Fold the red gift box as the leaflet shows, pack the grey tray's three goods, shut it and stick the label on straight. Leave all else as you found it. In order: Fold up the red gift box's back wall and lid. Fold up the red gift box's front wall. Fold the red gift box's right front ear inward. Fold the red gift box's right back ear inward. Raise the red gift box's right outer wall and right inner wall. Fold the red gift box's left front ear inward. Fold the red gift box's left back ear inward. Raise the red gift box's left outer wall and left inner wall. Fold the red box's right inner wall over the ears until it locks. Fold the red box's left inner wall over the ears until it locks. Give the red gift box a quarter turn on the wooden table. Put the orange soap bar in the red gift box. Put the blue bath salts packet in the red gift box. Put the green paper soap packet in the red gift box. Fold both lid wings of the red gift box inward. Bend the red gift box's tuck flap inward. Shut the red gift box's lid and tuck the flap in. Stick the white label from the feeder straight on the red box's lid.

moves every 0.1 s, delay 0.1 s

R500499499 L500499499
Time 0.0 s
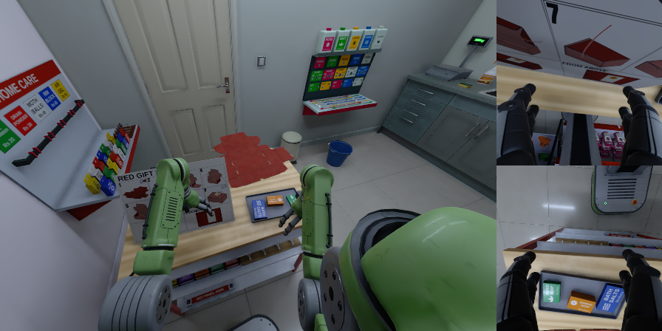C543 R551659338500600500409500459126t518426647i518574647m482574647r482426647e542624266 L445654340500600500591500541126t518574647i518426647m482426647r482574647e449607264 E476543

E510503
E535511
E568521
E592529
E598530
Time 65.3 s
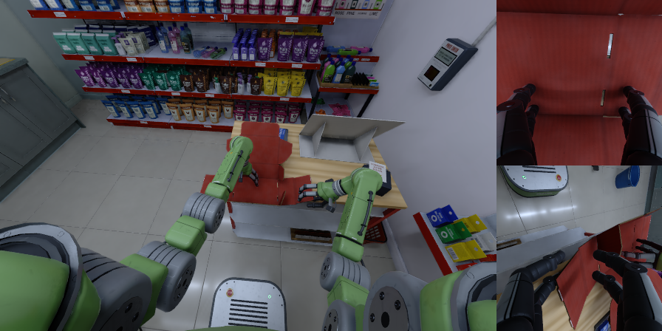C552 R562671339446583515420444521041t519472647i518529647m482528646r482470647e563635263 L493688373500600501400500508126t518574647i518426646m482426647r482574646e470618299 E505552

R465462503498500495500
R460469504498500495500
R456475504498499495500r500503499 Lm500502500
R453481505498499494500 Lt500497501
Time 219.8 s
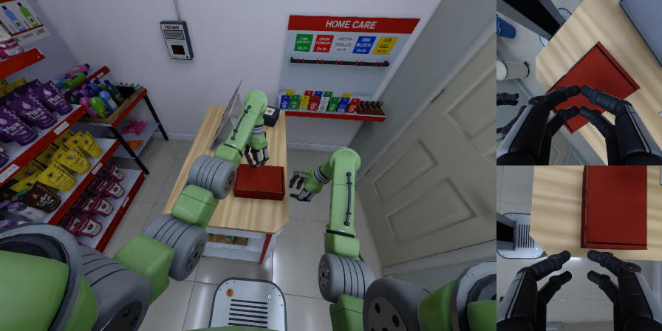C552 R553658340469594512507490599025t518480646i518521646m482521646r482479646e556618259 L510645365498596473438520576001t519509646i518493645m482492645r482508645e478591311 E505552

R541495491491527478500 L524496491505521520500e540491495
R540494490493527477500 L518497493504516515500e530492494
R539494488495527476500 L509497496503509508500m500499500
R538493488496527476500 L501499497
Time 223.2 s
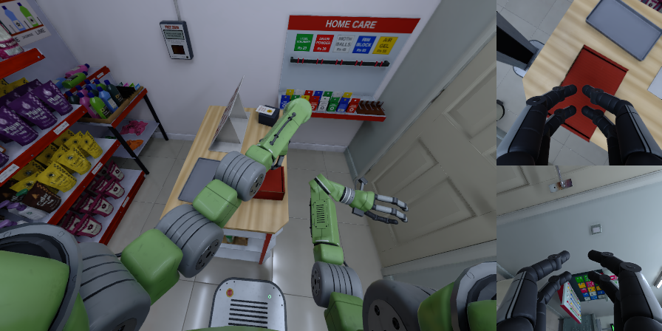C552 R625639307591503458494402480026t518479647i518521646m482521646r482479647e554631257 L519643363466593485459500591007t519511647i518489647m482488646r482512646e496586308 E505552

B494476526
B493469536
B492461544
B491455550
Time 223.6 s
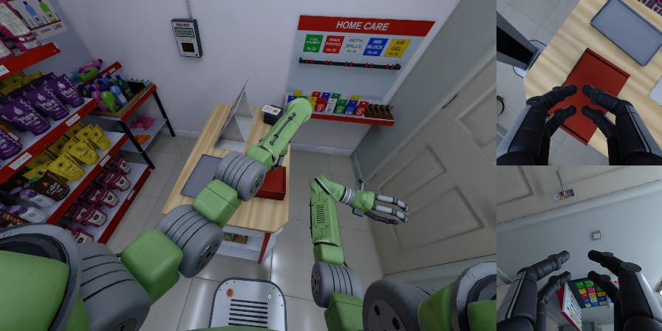C552 R625638306591502458493402480026t518479647i518521646m482521646r482479647e555631256 L519643362466593485459500591007t519511647i518489647m482488646r482512646e497586308 E505552

B490449556
B489445562
B488441567
B488438569
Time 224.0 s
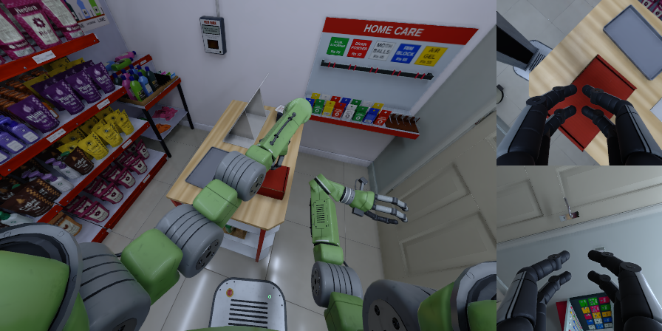C552 R625639307591502458494402480026t518479647i518521646m482521646r482479647e555631257 L519643363466593485459500591007t519511647i518489647m482488646r482512646e496586308 E505552

B488437569
B488437570
B488439568
B489441566
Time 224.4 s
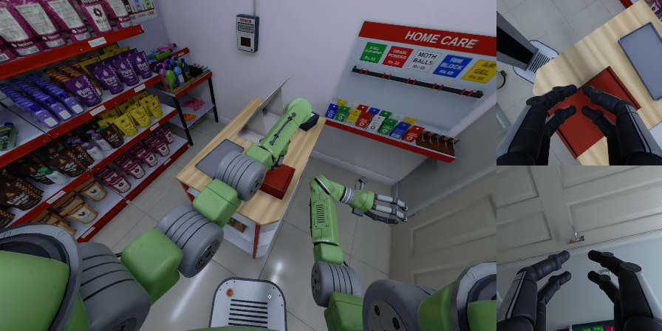C552 R625639307591503458494402480026t518479647i518521646m482521646r482479647e554631258 L519643363466593485459500591007t519511647i518489647m482488646r482512646e496586309 E505552

B489445562
B490450557
B490455551
B492461543
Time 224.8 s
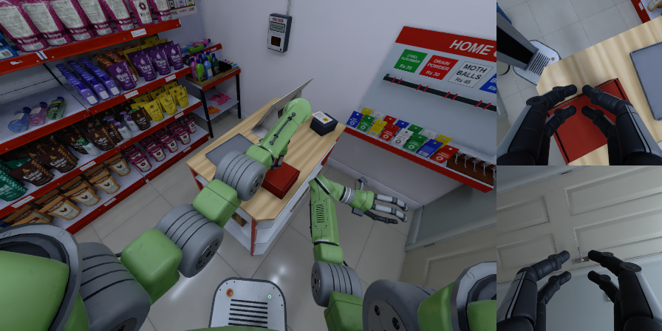C552 R624639307591503458494402480026t518479647i518521646m482521646r482479647e553631257 L518643363466593485459500591007t519511647i518489647m482488646r482512646e495586309 E504552

B493469535
B495477526
B496485517
B498493508
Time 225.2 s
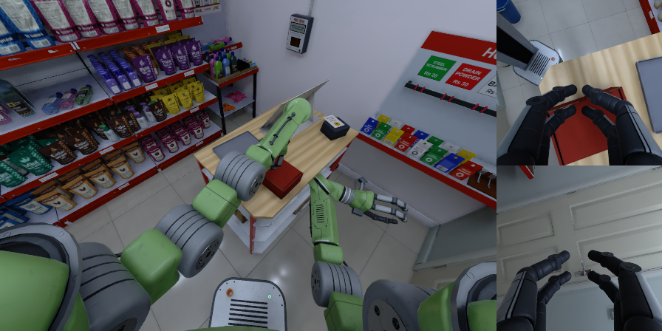C552 R624639307591503458494402480026t518479647i518521646m482521646r482479647e553631257 L518643363466593485459500591007t519511647i518489647m482488646r482512646e494586309 E504552

B500496504
B501494505
B501489509
B500484515
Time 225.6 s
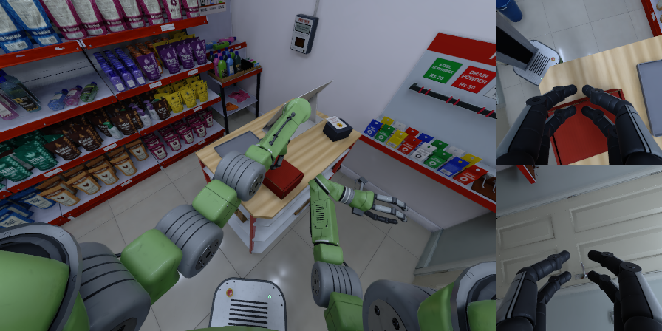C552 R625638307591502458493402480026t518479647i518521646m482521646r482479647e555631257 L519643363466593485459500591007t519511647i518489647m482488646r482512646e496586308 E505552

B501478519
B501473524
B502469528
B502465532
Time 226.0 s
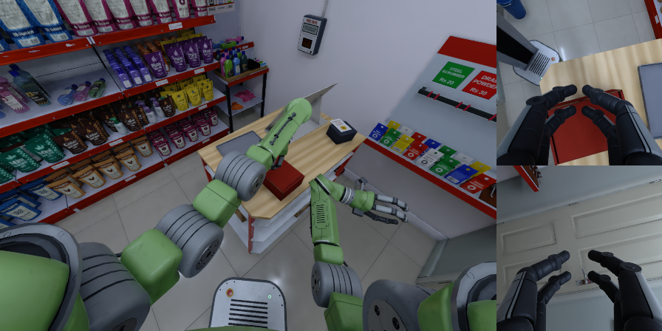C552 R625639307591502458494402480026t518479647i518521646m482521646r482479647e555631257 L519643363466593485459500591007t519511647i518489647m482488646r482512646e496586308 E505552

B503460535
B503457539
B504453542
B504450545
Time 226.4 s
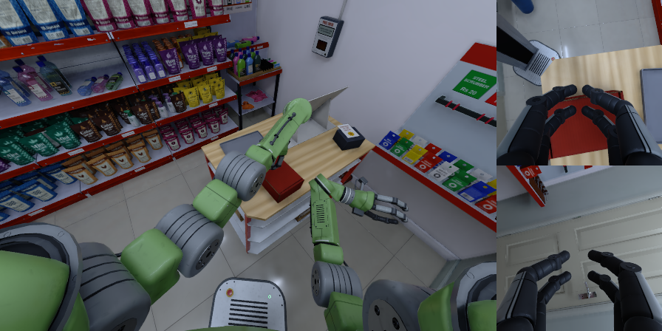C552 R625639307591502458494402480026t518479647i518521646m482521646r482479647e555631257 L519643363466593485459500591007t519511647i518489647m482488646r482512646e496586308 E505552

B505446548
B505444551
B505441553
B505439555
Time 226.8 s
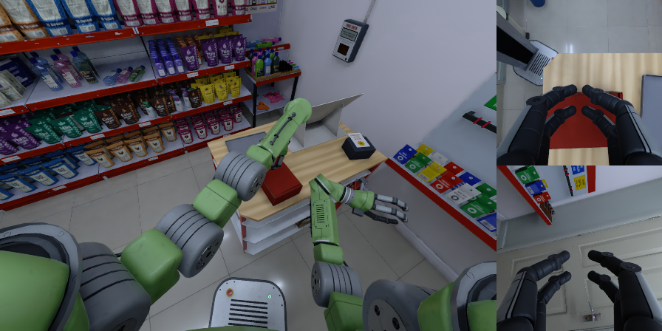C552 R625639307591502458494402480026t518479647i518521646m482521646r482479647e554631257 L519643363466593485459500591007t519511647i518489647m482488646r482512646e496586309 E505552

B506437556
B506436558
B506436558
B506435559
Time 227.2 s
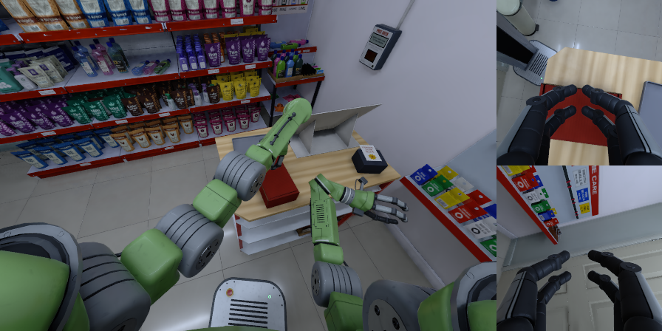C552 R625639307591503458494402480026t518479647i518521646m482521646r482479647e554631257 L519643363466593485459500591007t519511647i518489647m482488646r482512646e496586309 E505552

B506434560
B506434560
B506435559
B506436557
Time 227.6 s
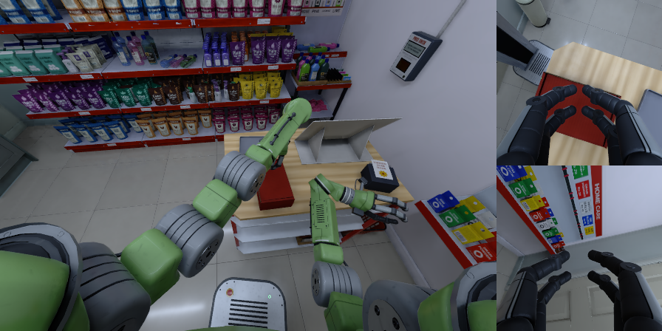C552 R625639307591503458494402480026t518479647i518521646m482521646r482479647e554631257 L519643363466593485459500591007t519511647i518489647m482488646r482512646e496586309 E505552

B506437556
B506439555
B505441553
B505444551
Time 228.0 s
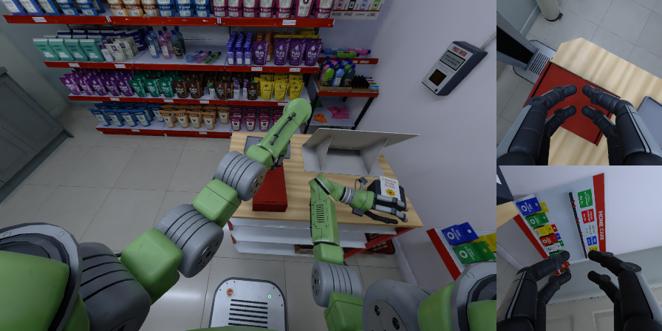C552 R625639307591503458494402480026t518479647i518521646m482521646r482479647e554631257 L518643363466593485459500591007t519511647i518489647m482488646r482512646e495586309 E504552

B504446548
B504450545
B503453542
B504457539
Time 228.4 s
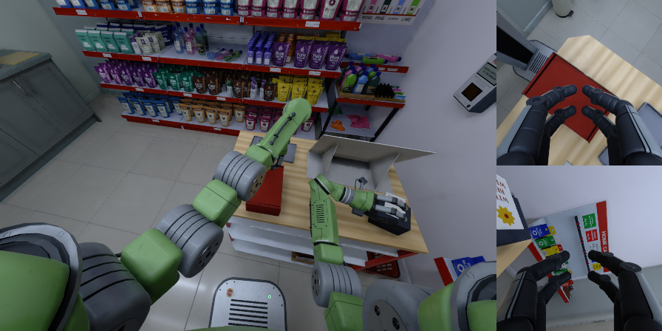C552 R625639307591503458494402480026t518479647i518521646m482521646r482479647e554631257 L518643363466593485459500591007t519511647i518489647m482488646r482512646e495586308 E504552

B503461535
B503465532
B502469528
B501474524
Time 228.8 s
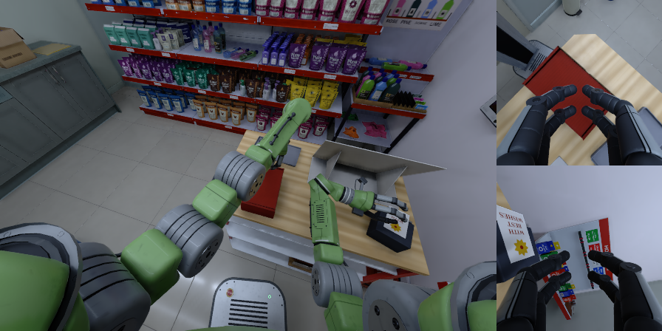C552 R624639307591503458494402480026t518479647i518521646m482521646r482479647e553631257 L518643363466593485459500591007t519511647i518489647m482488646r482512646e495586308 E504552

B501479519
B501484515
L497499498 B501488510
B500493506
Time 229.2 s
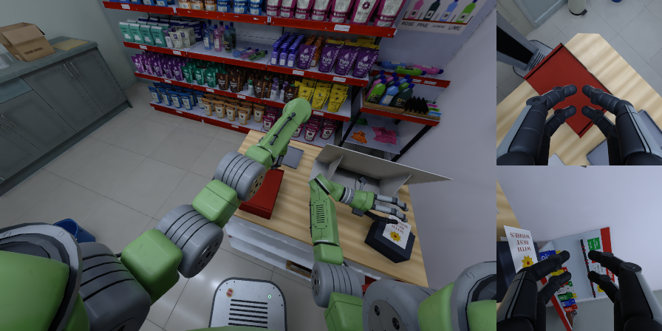C552 R624639307591503458494402480026t518479647i518521646m482521646r482479647e553631257 L518643363466593485459500591007t519511647i518489647m482488646r482512646e495586308 E504552

hold
hold
hold
E494501
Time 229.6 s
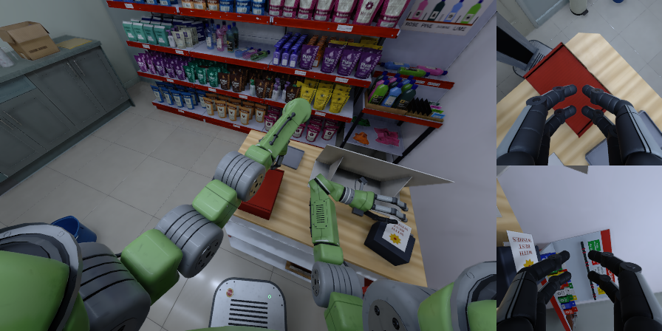C552 R625639307591503458494402480026t518479647i518521646m482521646r482479647e554631257 L518643363466593485459500591007t519511647i518489647m482488646r482512646e495586308 E504552

E472503
E440507
E405511
E381514
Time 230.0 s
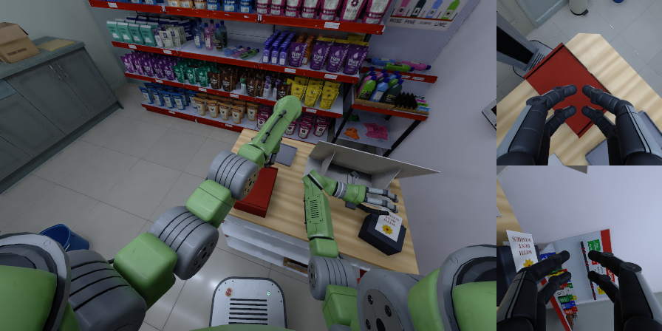C553 R618639318594502466495402480026t518479647i518521646m482521646r482479647e552631262 L507643364467593482451500587007t519511647i518489647m482488646r482512646e489586308 E499552

E372514
E381513
E407510
E443507
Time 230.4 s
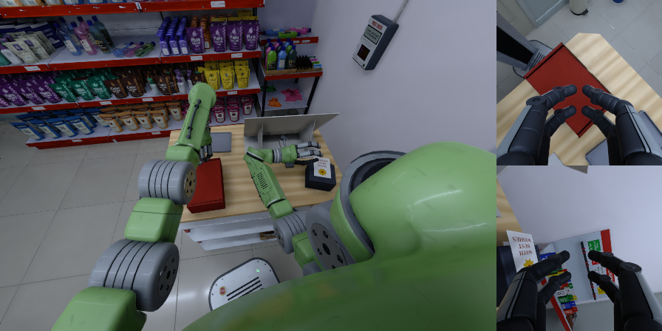C556 R561638364599503516506402480026t518479647i518521646m482521646r482479647e530630283 L442642351480593468415500553007t519511647i518489647m482488646r482512646e453585293 E471555

hold
hold
hold
hold
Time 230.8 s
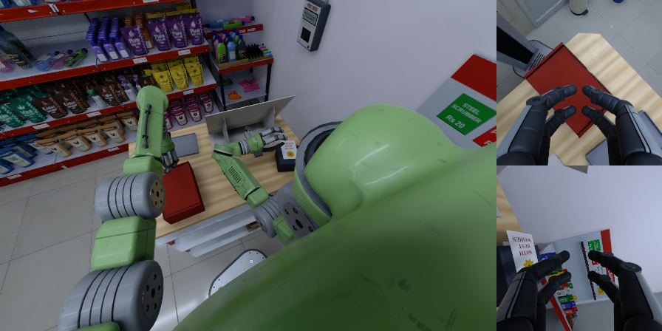C558 R535637373594503535509402482026t518479647i518521646m482521646r482479647e520629288 L420642337487593465407500536007t519511647i518489647m482488646r482512646e442584283 E459557

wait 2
R500500498 L500500498
R500505499e499506501 L500505498e499506501
R500512499e499513502 L500512498e499513501
R500517499e499519501 L500518498e499518501
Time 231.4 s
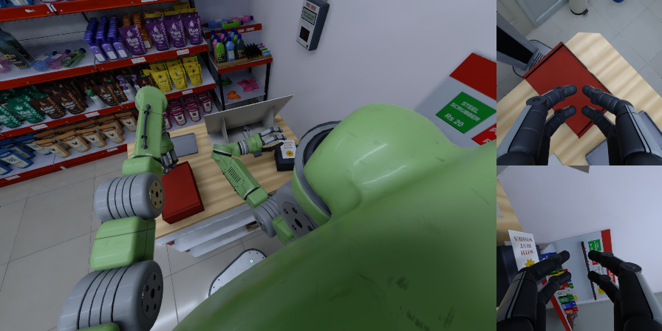C558 R534638373594503535510402482026t518479647i518521646m482521646r482479647e520629288 L420642337487593465406500535007t519511647i518489647m482488646r482512646e442584283 E459557

R500515498e499517501 L500515498e499516501
R500509498e499511501 L500509498
hold
R500499498
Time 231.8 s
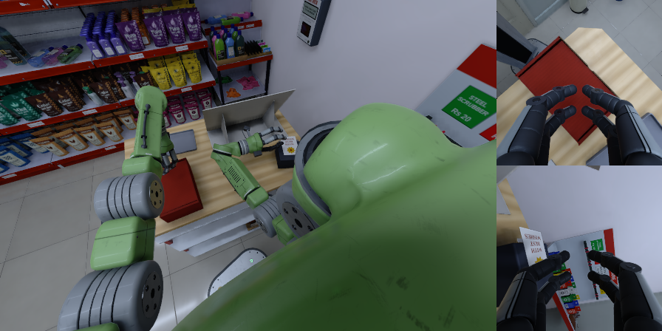C558 R534637373594502535509402482026t518479647i518521646m482521646r482479647e520629288 L420642337487593465406500535007t519511647i518489647m482488646r482512646e442584282 E459557

hold
hold
R499503506
R497507514
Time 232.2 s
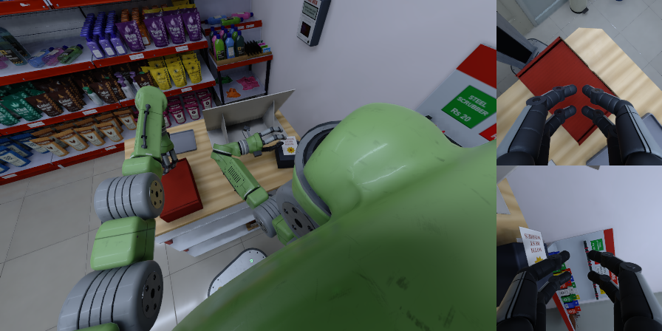C558 R534637374594503535510402482026t518479647i518521646m482521646r482479647e520629288 L420642337487593465406500535007t519511647i518489647m482488646r482512646e442584283 E459557

R496512523
R495515528
R495516530
R495516530
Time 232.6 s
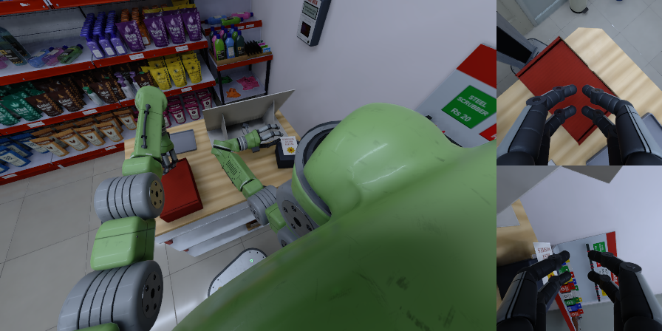C558 R532643384594502535509402482026t518479647i518521646m482521646r482479647e515629296 L420642337487593465406500535007t519511647i518489647m482488646r482512646e442584283 E459557

R495517529500498501500
R495518527
R500524519
R504528510
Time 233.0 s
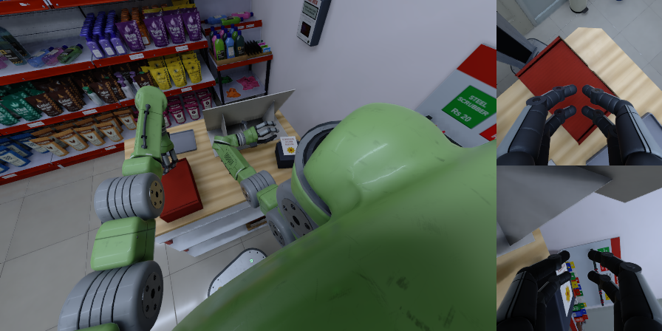C558 R531650396593502535509402481026t518479647i518521646m482521646r482479647e510626308 L420642337487593465406500535007t519511647i518489647m482488646r482512646e442584282 E459557

R505528503
R505520501
R503511500
hold
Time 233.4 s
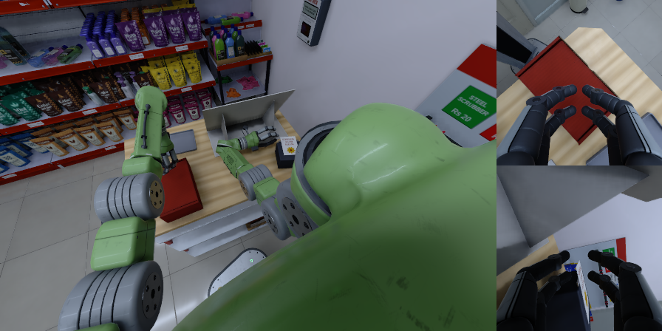C558 R533661398593502536510402482026t518479647i518521646m482521646r482479647e508626314 L420642337487593465406500535007t519511647i518489647m482488646r482512646e442584282 E459557

L500499497
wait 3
R500498498
R500497497
hold
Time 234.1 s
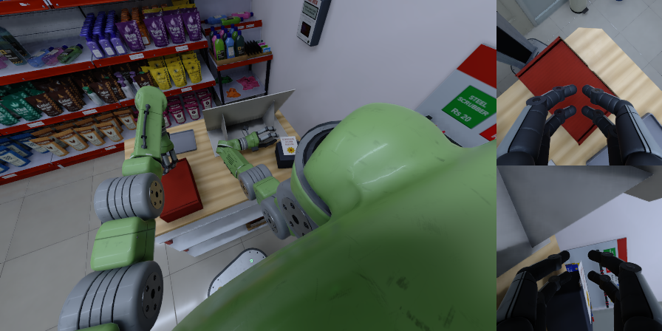C558 R533661398593503536510402482026t518479647i518521646m482521646r482479647e508626314 L420642337487593465406500535007t519511647i518489647m482488646r482512646e442584282 E459557

hold
hold
R508499500
R515499501
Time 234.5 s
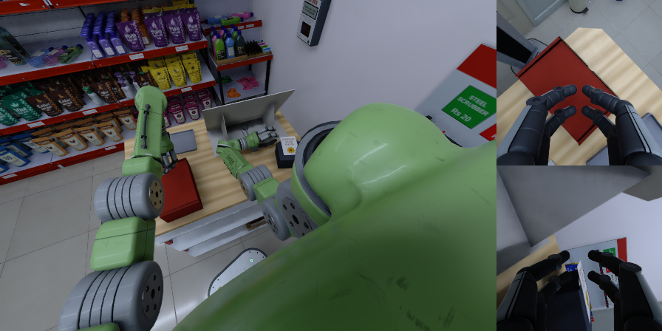C558 R532661398593503536510402482026t518479647i518521646m482521646r482479647e508626314 L420642337487593465406500535007t519511647i518489647m482488646r482512646e442584282 E459557

R519499501
R519498500
R518498500
R517499500
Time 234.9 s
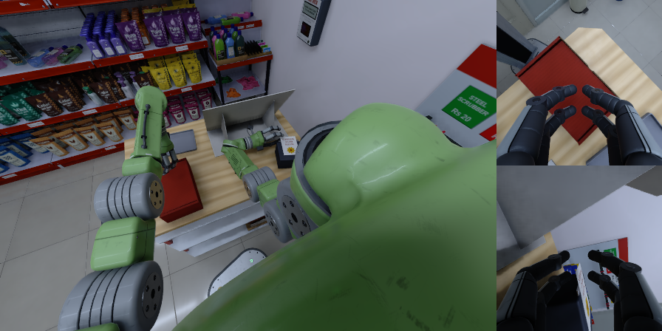C558 R539661399593503536510402482026t518479647i518521646m482521646r482479647e511627312 L420642337487593465406500535007t519511647i518489647m482488646r482512646e442584282 E459557

R511499500
hold
hold
hold
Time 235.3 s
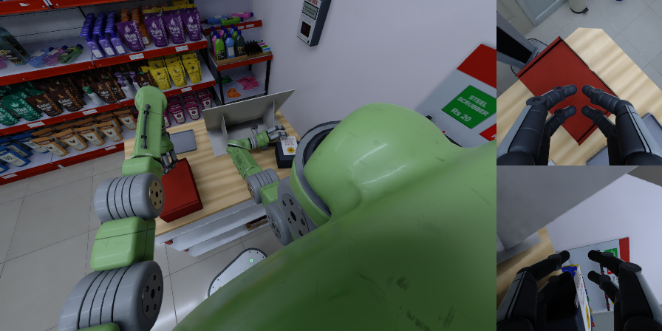C558 R544661400593503536510402482026t518479647i518521646m482521646r482479647e514628312 L420642337487593465406500535007t519511647i518489647m482488646r482512646e442584282 E459557

Rt500506500i500496500m500496500r500505500
hold
Rt500506500i500496500m500495500r500505500
Rt500506500i500496500m500495500r500505500
Rt500506500i500496500m500496500r500505500
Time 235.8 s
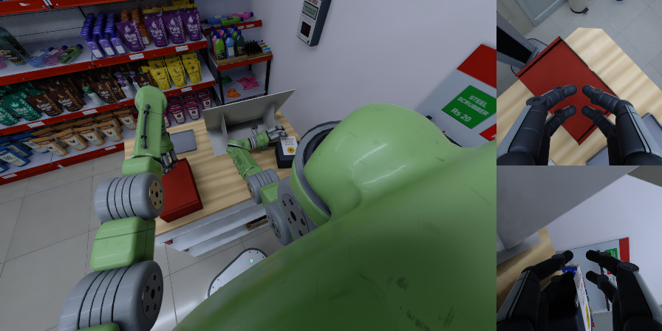C558 R544661400593503536510402482017t518485647i518518646m482517646r482483647e514628312 L420642337487593465406500535007t519511647i518489647m482488646r482512646e442584282 E459557

Rt500506500i500496500m500495500r500505500
Rt500506500i500496500m500495500r500505500
Rt500506500i500496500m500495500r500505500
Ri500496500m500495500r500505500
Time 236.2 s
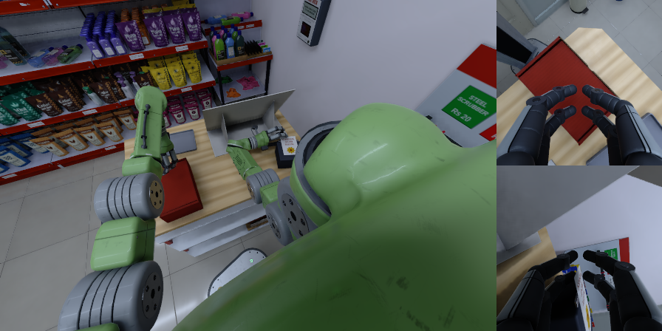C558 R544661400593503536510402482005t518492647i518513646m482512647r482489647e514628312 L420642337487593465406500535007t519511647i518489647m482488646r482512646e442584282 E459557

Ri500496500m500495500r500505500
Ri500496500m500495500r500504500
Ri500495500m500499500r500501500
Ri500495500
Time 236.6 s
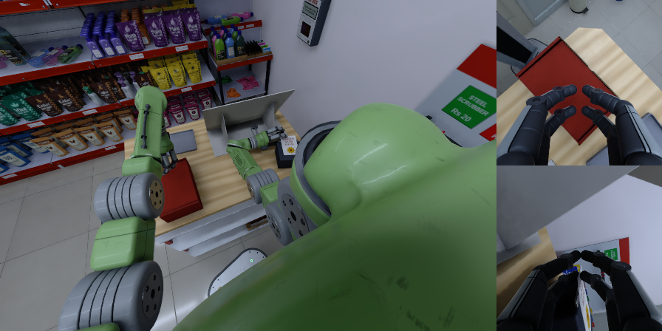C558 R544661400593503536510402482000t518495647i518510647m482508647r482493647e514628312 L420642337487593465406500535007t519511647i518489647m482488646r482512646e442584282 E459557

Rt500505498i500495498m500493497r500507497
Ri500495497
Rr500507497
Rr500507497
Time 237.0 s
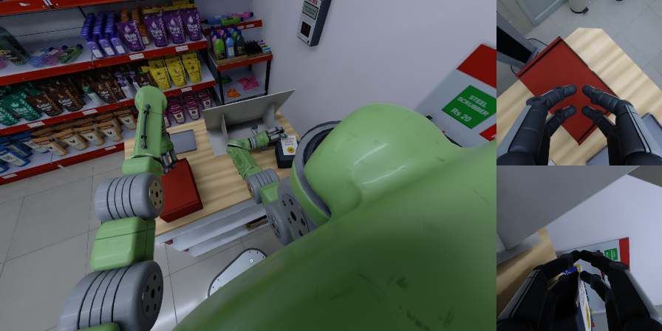C558 R544661400593503536510402482000t518496647i518508647m482507647r482494647e514628312 L420642337487593465406500535007t519511647i518489647m482488646r482512646e442584282 E459557

hold
hold
Rt500504498i500495498
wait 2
Rt500503498
Ri500496498
R500497498 L503499499
R500492498 L520496505
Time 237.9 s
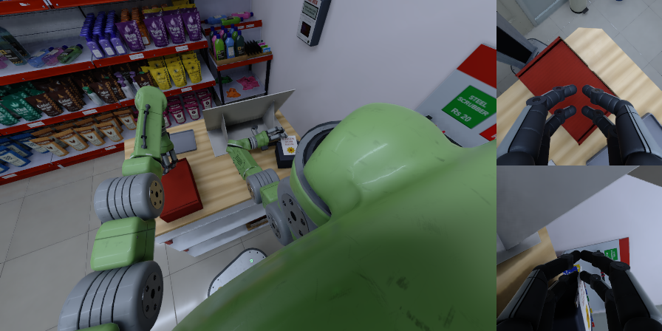C558 R544661400593503536510402482000t518496647i518509647m482507647r482494647e514628312 L420642337487593465406500535007t519511647i518489647m482488646r482512646e442584282 E459557

R500486498e500496499 L535494511
R500477498502500500500e501495496 L528494509e511491509
R500470497504500500500 L512497502
R499465492507500500500
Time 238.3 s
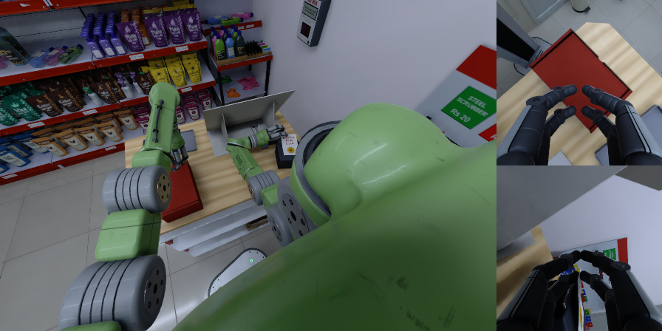C558 R544657400593503536510402481000t518496646i518509646m482507647r482494647e514628310 L429641341486593465406500535007t519511647i518489647m482488646r482512646e447581286 E459557

R496461488509500499500
R488465479508498496500
R480471469505495493500t500502498
R471477459502493490500
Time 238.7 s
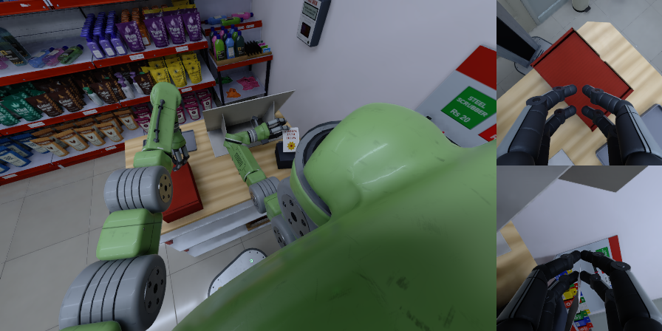C558 R542642395593498538509405471000t518496646i518509646m482507647r482494647e516629302 L430641341487593465406500535007t519511647i518489647m482488646r482512646e447582286 E459557

R464481453500492488500
R461483450499492486500t500503499
R460483449499492486500
R460484450499491487500
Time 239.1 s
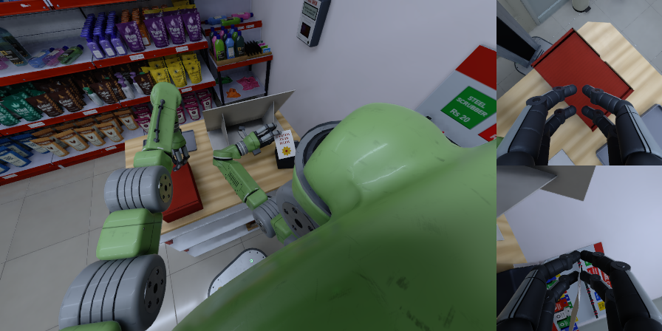C558 R528634378586484548498404471000t518496646i518509646m482507647r482494647e520632286 L430641341487593465406500535007t519511647i518489647m482488646r482512646e447582286 E459557

R462486452499490488500
R464488456498487491500i500497499
R466491460496484494500
R469495466494480498500
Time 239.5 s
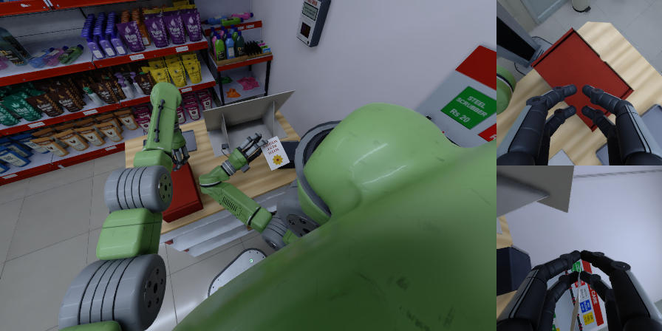C558 R512627359574473562488405473000t518496646i518509646m482507647r482494647e528634275 L430641341487593465406500535007t519511647i518489647m482488646r482512646e447582286 E459557

R472499471492476502500
R474503475490473505500
R475505478489471507500
R472505478490470509500
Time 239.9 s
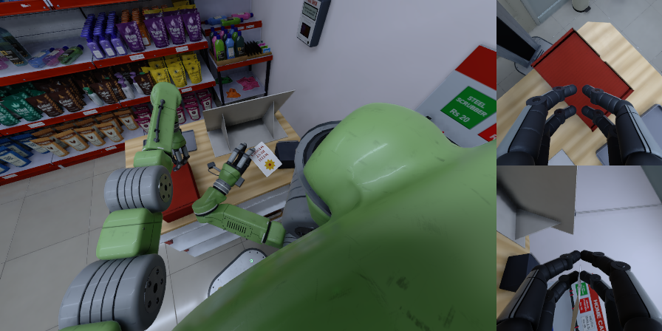C558 R499627347549483585498402481000t518496646i518509646m482507647r482494647e541631270 L430641341487593465406500535007t519511647i518489647m482488646r482512646e447582286 E459557

R467505476491470510500e534495507
R461504471492471510500
R456503468494473510500
R451502465496474510500
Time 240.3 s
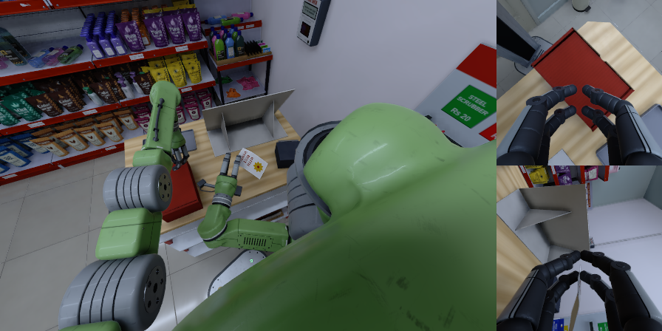C558 R485628338511500599516401498000t518496646i518509646m482507647r482494647e554627272 L430640341487593465406500535007t519511647i518489647m482488646r482512646e447581286 E459557

R448502462498476509500
R447501461500479508500t500502499
R447500460502483508500
R447500460504486507500
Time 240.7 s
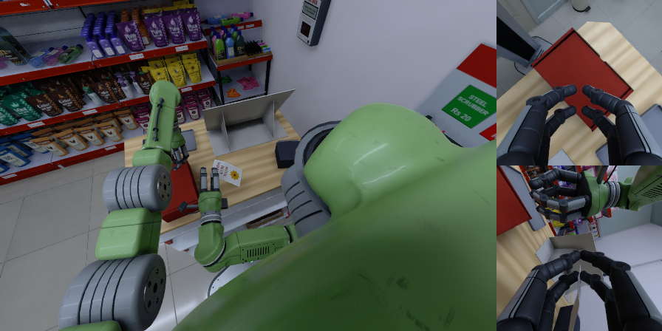C558 R464628324478503598528404509000t518496646i518509646m482507647r482494647e552628278 L430640341487593465406500535007t519511647i518489647m482488646r482512646e447581286 E459557

R446499460505488506500
R446498460506489506500
R447498462506490506500r500506498
R451501471505490506500
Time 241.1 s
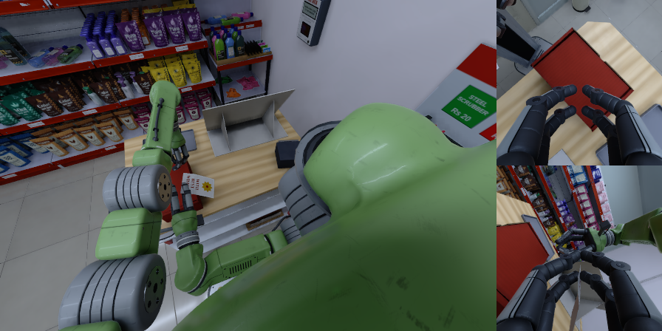C558 R442627308462493592536407508000t518496646i518509646m482507647r482494647e537633276 L430640341487593465406500535007t519511647i518489647m482488646r482512646e447581286 E459557

R456503485503488507500
R466510510500486509500r500506497
R477516531496484510500m500494497
R487517538495485509500
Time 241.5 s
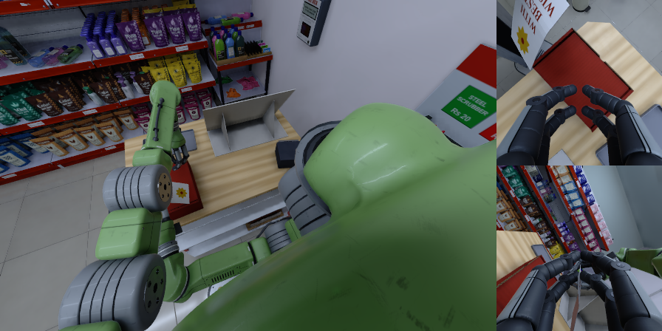C557 R424628302450485585544411510000t518496646i518509646m482507647r482494647e528635273 L430640341487593465406500535007t519511647i518489647m482488646r482512646e447581287 E459557

R493514533496488507500
R496509520497493504500m500495498
hold
Rr500505498
